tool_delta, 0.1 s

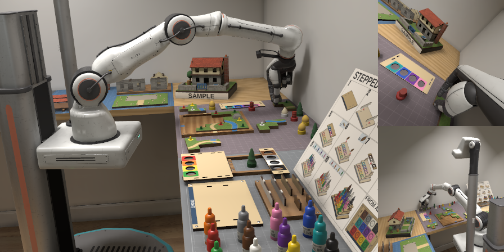R 329 432 1668, 0 100 0, -5 0 100, 0, tips 21 51 177, 23 83 178, 9 62 97, -14 58 86, -30 57 78. Base. Camera 464, -2 30 95, 100 5 0

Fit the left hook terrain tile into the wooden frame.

R500500492500500500499t501507498i501494498m500500496r500501497l500501497 B500500500
